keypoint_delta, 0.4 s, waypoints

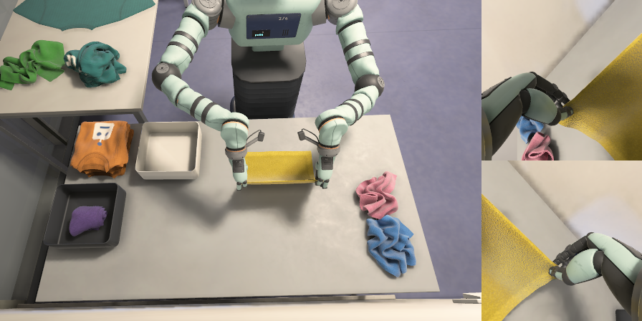R -22 893 341, 1 100 0, 3 0 -100, 0, tips 17 34 104, 18 47 106, 3 43 103. L 223 894 346, 0 100 1, -2 -1 100, 0, tips 14 -34 103, 18 -48 105, 3 -46 104. Base. Camera 1797, -3 91 42, 100 3 0

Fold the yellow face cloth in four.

R499512490498500498498500498t499514494i499488495m500499499 L501512490502500498502500498t500488495i499510496m500502499 B500500500
